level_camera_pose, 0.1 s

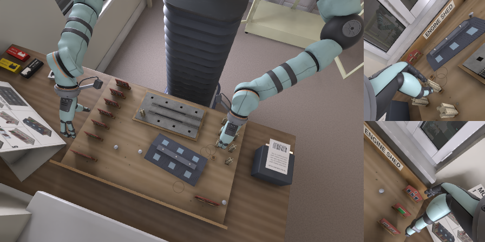R -313 610 253, 0 100 0, -33 0 -95, 81, tips 13 -10 103, 18 89 104, 3 90 105. L 175 682 214, 0 100 -1, 33 1 94, 3, tips 13 -28 105, 13 -50 105, 6 -36 60. Base. Camera 758, 4 92 40, 100 -4 0
R422652313500600500467500405081t500500500i500500500m500500500 L544671303500600499533501594003t500500500i500500500m500500500 B500500500

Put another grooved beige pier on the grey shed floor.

L544669303500600499533502594000t501489497i501510498m500500498
